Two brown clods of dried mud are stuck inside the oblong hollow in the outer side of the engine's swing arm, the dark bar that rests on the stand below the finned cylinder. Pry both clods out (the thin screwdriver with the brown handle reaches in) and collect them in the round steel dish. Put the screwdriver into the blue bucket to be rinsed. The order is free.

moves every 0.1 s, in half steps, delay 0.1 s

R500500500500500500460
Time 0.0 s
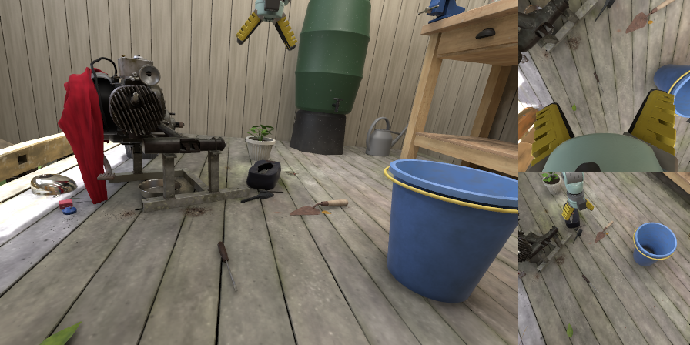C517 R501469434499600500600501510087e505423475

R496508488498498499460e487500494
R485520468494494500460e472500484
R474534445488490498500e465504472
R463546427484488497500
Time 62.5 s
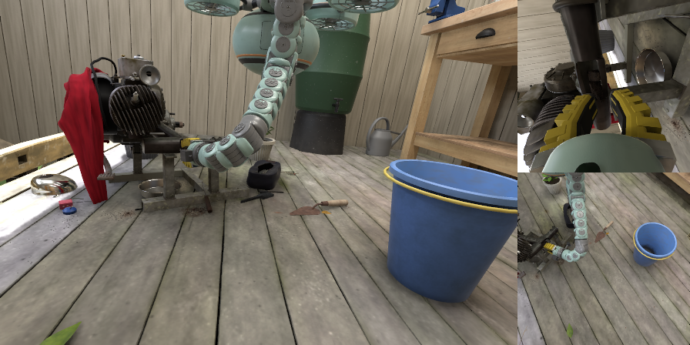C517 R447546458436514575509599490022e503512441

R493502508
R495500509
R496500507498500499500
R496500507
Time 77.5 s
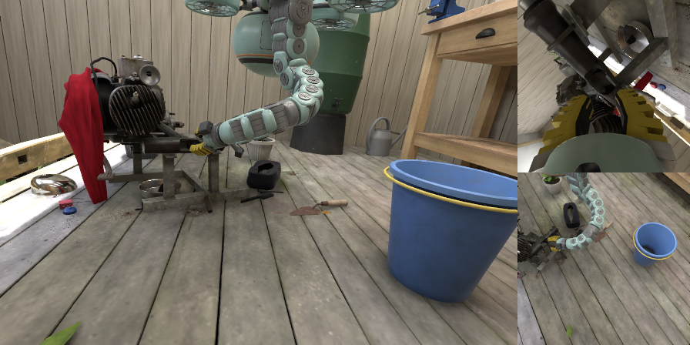C517 R457538457428536559486576436033e530505444

R518540491471530505500
R516538495471530505500
R515538494471528505500
R515538494471530505500
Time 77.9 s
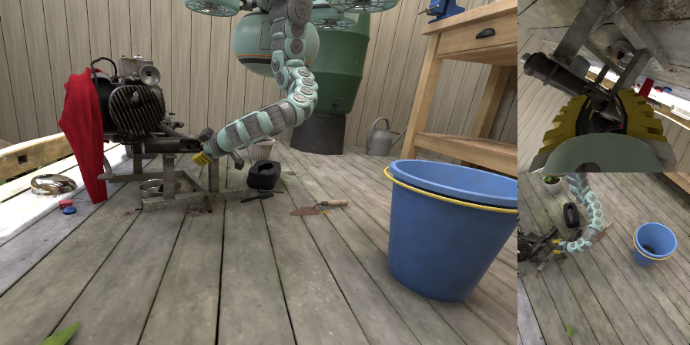C517 R460546455438546564470561427033e526507442

R513538494470530507500
R512538496472530508500
R511538497472530508500
R513538498472530508500
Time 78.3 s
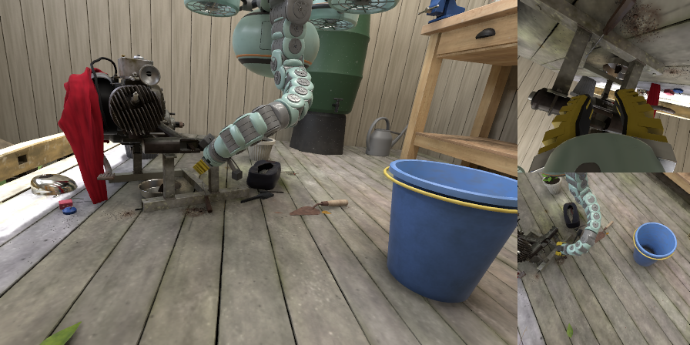C517 R463554454449556565452544424033e522507440

R513538500474532508500
R513540500474532508500
R510542501474532508500
R510544501474532508500
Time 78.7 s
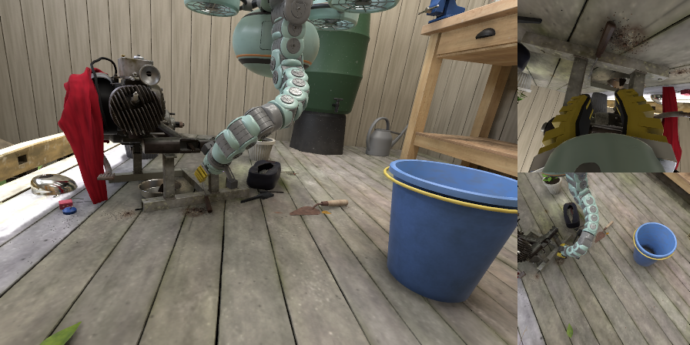C517 R465561454460565564433527430033e518508440

R509546505475532506500
R506548506475532506500
R506552508476534509500
R505554510478534510500
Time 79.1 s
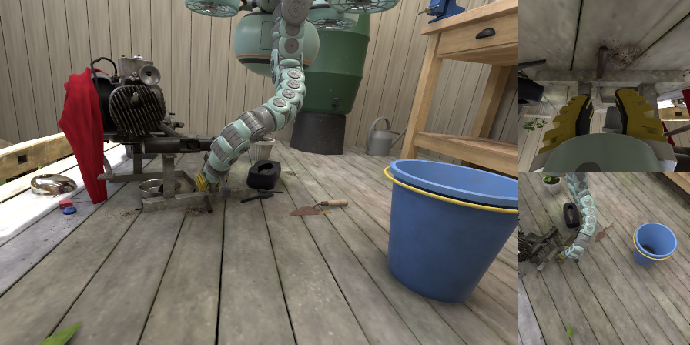C517 R466571455470574560418512444033e514510441

R504556512479534508500
R503552511479530506500
R499532508486520504500
R501512503
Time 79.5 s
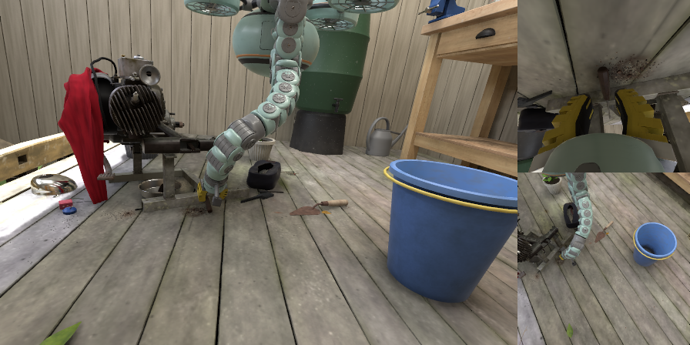C517 R467582458478581555407501462033e508514444

hold
hold
hold
hold
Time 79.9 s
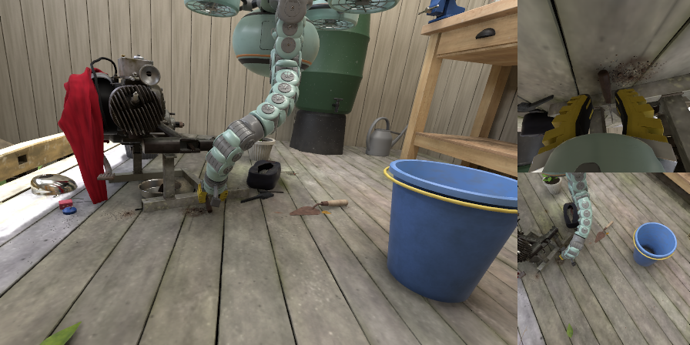C517 R467582458479582554407500464033e507515445

R497500501
R496500501
hold
hold
hold
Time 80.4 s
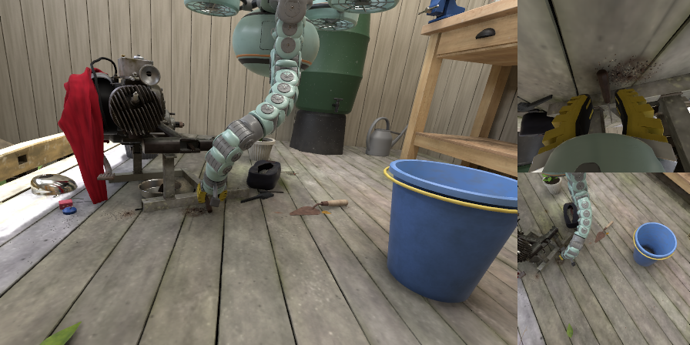C517 R467582458479582554407500464033e507515445

R497512508
R493522515
R489528520
R490526518
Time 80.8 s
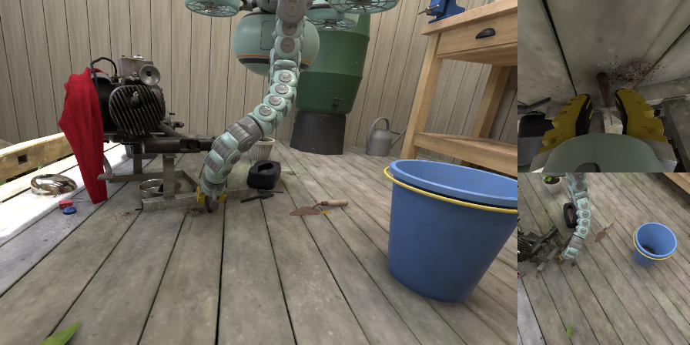C517 R466585459479581554407500464033e505516446

R494524513
R497518509
R495514509
R497514508
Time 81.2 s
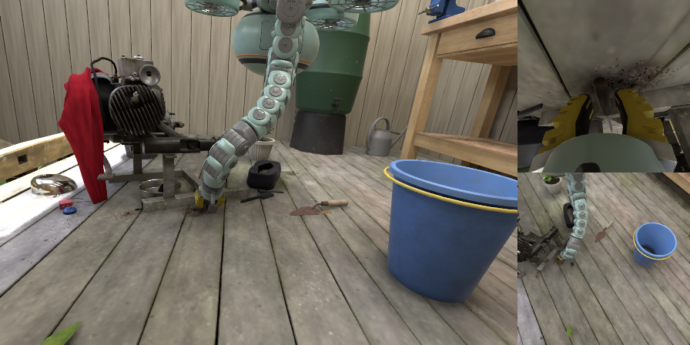C517 R464589462479581554407500464033e502518449

R498510506
hold
hold
hold
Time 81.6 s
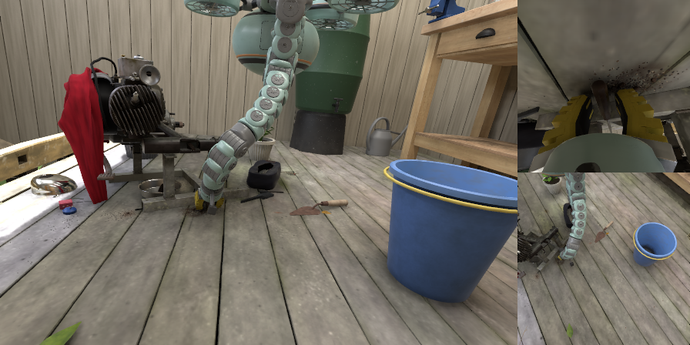C517 R464591463479582554407500464033e500519450

hold
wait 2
R502500501
hold
hold
